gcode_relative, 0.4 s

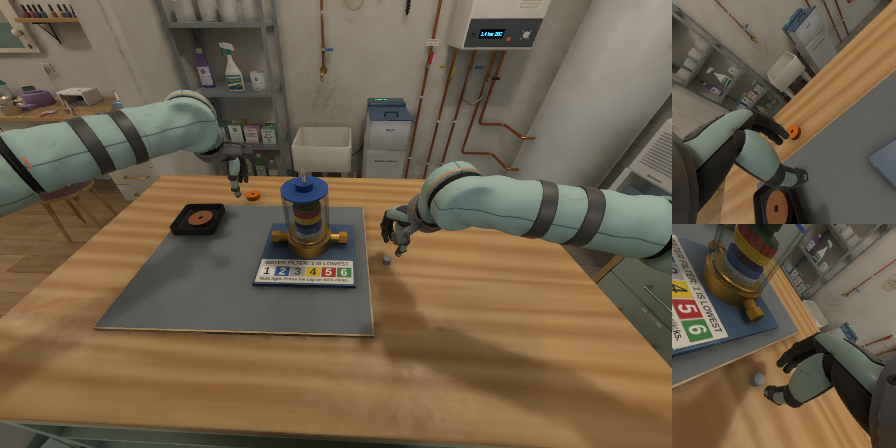R 561 -104 54, 0 0 -100, 94 34 0, 29, tips 13 19 104, 18 60 105, 3 61 105. L 691 236 111, 0 1 -100, -100 -8 0, 48, tips 13 -9 104, 17 -69 105, 3 -70 105. Base. Head 1 28. Camera 193 2 418, 76 2 -65, 2 -100 0

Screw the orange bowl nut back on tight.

T1 G91 G1 X0.3 Y0.0 Z-0.2 A0.0 B0.0 C0.0 S29.8
T2 G91 G1 X0.9 Y0.2 Z-0.5 A0.0 B0.0 C0.0 S47.8
